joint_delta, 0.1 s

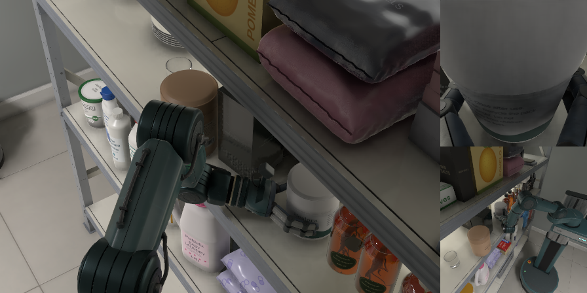R joints 51 0 61 105 -96 80 -104, 196 -517 60, -66 -73 -14, -74 67 1, 86, tips 0 -51 122, 10 50 123, -10 50 123. Torso joints 951. Camera -379 59 1034, 59 -38 -71, -55 -84 0

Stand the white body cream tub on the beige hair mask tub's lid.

R475487433577512504509485t500530499i500473499m500473499
